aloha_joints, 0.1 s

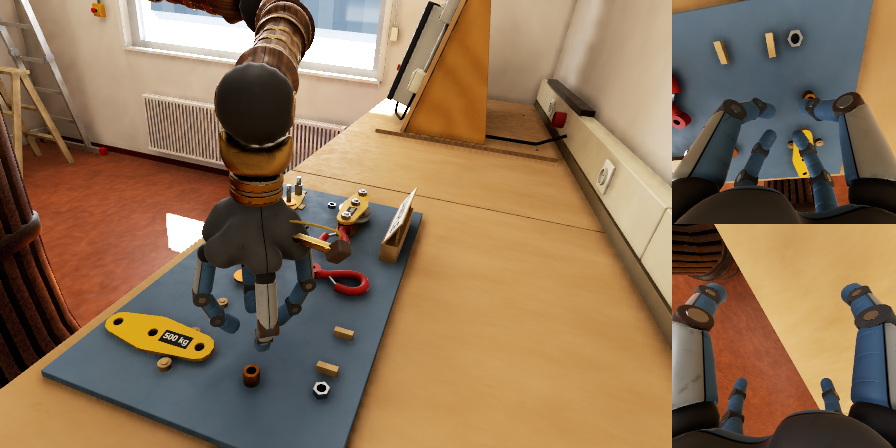R joints 1 98 86 120 82 89 139, 353 -671 1251, 1 -1 -100, 17 -99 1, 195, tips 0 -110 179, 109 0 179, 0 109 179, -109 0 179. L joints 0 83 -101 80 -94 79 19, 631 -189 1039, -1 1 -100, 47 -88 -1, 53, tips 0 42 179, 30 0 180, 0 -31 180, -32 0 180. Torso joints 493. Base. Camera 771 -603 1416, -9 88 -47, 99 15 8
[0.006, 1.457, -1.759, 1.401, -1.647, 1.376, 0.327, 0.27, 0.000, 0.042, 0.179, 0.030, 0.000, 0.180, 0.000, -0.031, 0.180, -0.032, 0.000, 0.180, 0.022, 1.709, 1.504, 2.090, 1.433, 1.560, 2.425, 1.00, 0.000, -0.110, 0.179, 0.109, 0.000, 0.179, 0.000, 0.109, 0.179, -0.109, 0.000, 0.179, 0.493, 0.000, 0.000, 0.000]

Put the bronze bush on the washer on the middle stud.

[-0.076, 1.451, -1.748, 1.299, -1.644, 1.368, 0.307, 0.20, 0.000, 0.030, 0.179, 0.025, 0.000, 0.179, 0.000, -0.026, 0.179, -0.026, 0.000, 0.179, 0.020, 1.710, 1.503, 2.091, 1.432, 1.560, 2.425, 1.00, 0.000, -0.110, 0.179, 0.109, 0.000, 0.179, 0.000, 0.109, 0.179, -0.109, 0.000, 0.179, 0.493, 0.000, 0.000, 0.000]
